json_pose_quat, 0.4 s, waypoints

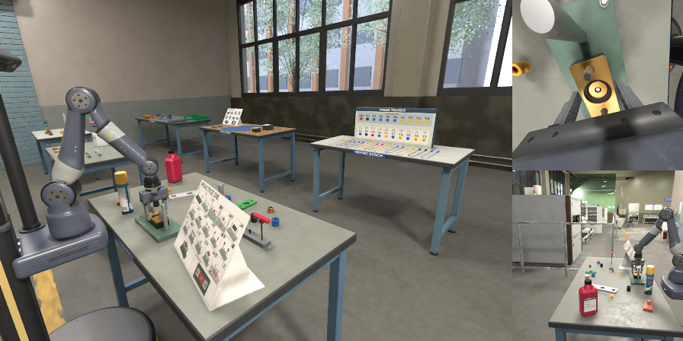R 364 -123 62, 0 0 -100, -100 0 0, 66. Base. Camera -30 -1256 580, 63 72 -29, 75 -67 -4
{"arm": {"position": [0.364, -0.123, 0.062], "rotation": [0.001, 0.705, -0.709, -0.003], "gripper": 0.066}, "base": [0.000, 0.000, 0.000]}

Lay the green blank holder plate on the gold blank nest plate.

{"arm": {"position": [0.364, -0.124, 0.073], "rotation": [0.002, 0.705, -0.709, -0.002]}}
